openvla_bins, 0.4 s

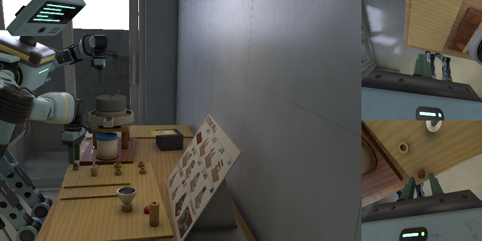R -419 153 1412, -4 97 24, -13 23 -96, 36. L -433 -213 1933, -2 97 26, 10 26 -96, 0. Base. Camera 1358, 3 -97 -24

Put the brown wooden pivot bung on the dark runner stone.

128 139 131 128 128 128 83 128 128 128 128 128 128 0 128 128 128
